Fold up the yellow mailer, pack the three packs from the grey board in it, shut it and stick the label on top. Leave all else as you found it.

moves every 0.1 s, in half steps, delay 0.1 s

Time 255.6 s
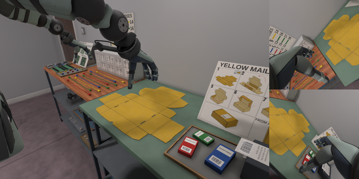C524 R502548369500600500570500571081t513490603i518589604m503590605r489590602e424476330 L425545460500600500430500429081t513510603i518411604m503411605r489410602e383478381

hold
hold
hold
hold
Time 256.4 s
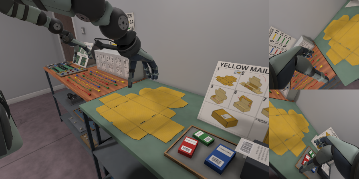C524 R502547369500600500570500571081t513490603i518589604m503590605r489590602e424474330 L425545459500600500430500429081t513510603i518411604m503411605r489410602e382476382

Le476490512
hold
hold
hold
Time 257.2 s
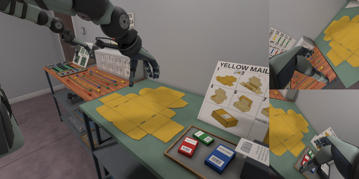C524 R504547369500600500571500571081t513490603i518589604m503590605r489590602e426474332 L428544461500600501429501430081t513510603i518411604m503411605r489410602e379473386

B544506483
B540506484
B531504487
B517502493
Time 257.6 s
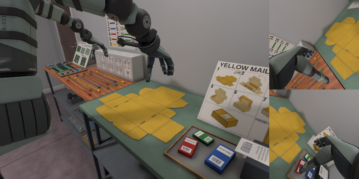C524 R518548380499600499574501567081t513490603i518589604m503590605r489590602e437474344 L447546475500600499426499433081t513510603i518411604m503411605r489410602e392473400

hold
hold
hold
hold
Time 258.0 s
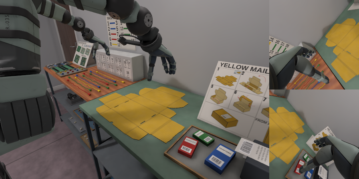C524 R518547378500600500575500567081t513490603i518589604m503590605r489590602e439474346 L447544474500600500425501434081t513510603i518411604m503411605r489410602e394473402

hold
hold
hold
hold
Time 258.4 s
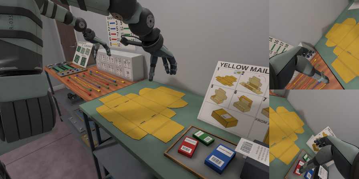C524 R520548380500600499575501567081t513490603i518589604m503590605r489590602e439474346 L449545476500600500425500434081t513510603i518411604m503411605r489410602e395473403

hold
hold
E497501
E482506
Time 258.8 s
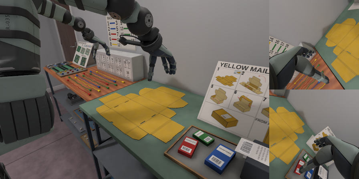C524 R519547379500600500575500567081t513490603i518589604m503590605r489590602e439474346 L448545475500600500425500434081t513510603i518411604m503411605r489410602e395473403

E462513
E451517
E459514
hold
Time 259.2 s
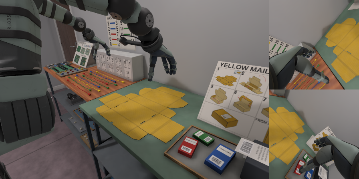C524 R519547379500600500575500567081t513490603i518589604m503590605r489590602e439474346 L448545475500600500425500434081t513510603i518411604m503411605r489410602e395473403

hold
hold
hold
hold
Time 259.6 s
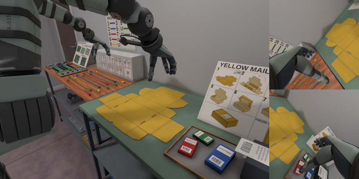C524 R519547379500600500575500567081t513490603i518589604m503590605r489590602e439474346 L448545475500600500425500434081t513510603i518411604m503411605r489410602e395473403

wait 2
Lm500503500
Li498500500m500520498r500513501
Li496500500m500543483r500537494
Li496500500m502547463r502553471
Li497500500m502530463r502541456
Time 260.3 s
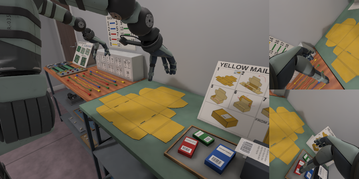C524 R519547379500600500575500567081t513490603i518589604m503590605r489590602e439474346 L448545475500600500425500434071t513510603i515411604m503443597r489436601e395473403

Lm502511477r502520464
hold
Lm500501495r500501494
R498500499 L499500497t500499500i500501500r500499495
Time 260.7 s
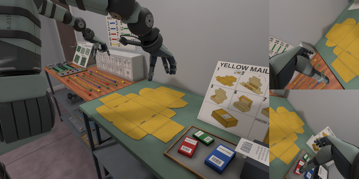C524 R519547379500600500575500567081t513490603i518589604m503590605r489590602e439474346 L448545475500600500425500434061t513511603i513411604m505463566r491467560e395473403

R493514515502488501500 L514526478501506498500t500496501i500504501
R487534532501472503500 L531560453502514497500t500493501i500507501
R486548546501462505500 L540580438502518497500t500491498i500509497e521510504
R487550548501462505500 L539584432502518497500t500489493i500510492e506504520
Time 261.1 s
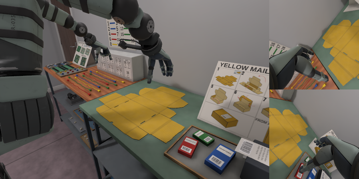C524 R517552384499600500566501575081t513490603i518589604m503590605r489590602e443474347 L452553469502600501421502438052t513505604i513417605m505463562r491466555e397474402

R485550547501462505500 L533582431500518496500t500489488i500510488e498502534
R481548547502462504500 L527580430502518497500t500490491i500507493e506506536
R481550547502462504500 L523580427502520497500t500488499i501512498m500500499r500500499e519514535
R484550546502462504500 L521578426502520497500t499500498i499500498m500501500r500501500e532520531
